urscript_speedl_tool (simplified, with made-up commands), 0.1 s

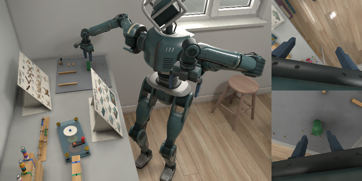R -357 1034 1677, 0 100 0, -73 0 68, 52. L 223 683 858, 0 100 0, 85 0 -53, 110. Base. Camera 1932, 1 63 78, 100 -2 0

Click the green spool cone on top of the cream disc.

right: speedl(in_tool([0.008, 0.006, 0.036, 0.00, 0.00, 0.00]), a=5)
right: rq_move(135)
left: speedl(in_tool([0.000, 0.000, 0.000, 0.00, 0.00, 0.00]), a=5)
left: rq_move(0)
set_base([0.000, 0.000, 0.00])
